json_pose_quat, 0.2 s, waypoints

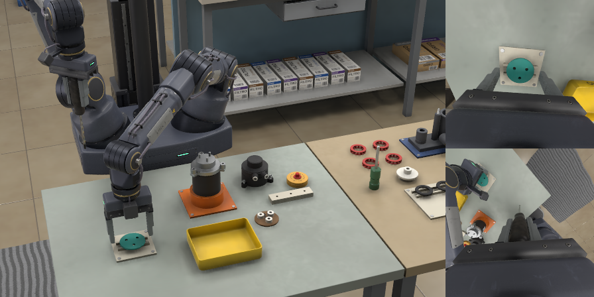R 338 -234 326, 0 0 -100, -67 -74 -1, 29. L 537 -166 40, 0 0 -100, 0 100 0, 84. Base. Camera 1968 -352 1146, -82 24 -52, 30 95 -2
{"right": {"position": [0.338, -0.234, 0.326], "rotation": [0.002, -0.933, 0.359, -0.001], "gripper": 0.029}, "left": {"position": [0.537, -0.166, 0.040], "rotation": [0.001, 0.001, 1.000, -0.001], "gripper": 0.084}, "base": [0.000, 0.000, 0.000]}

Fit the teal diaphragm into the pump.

{"right": {"position": [0.338, -0.234, 0.327], "gripper": 0.019}, "left": {"position": [0.538, -0.165, 0.030]}}
